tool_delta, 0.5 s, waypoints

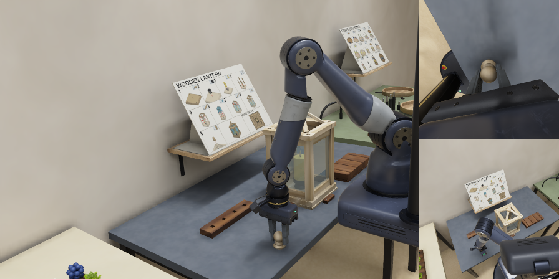R 148 715 1146, 0 100 0, -75 0 66, 32. Base. Camera 1462, -3 31 95, 100 9 0

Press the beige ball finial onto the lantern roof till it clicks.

R490504455500500500468 B500500500
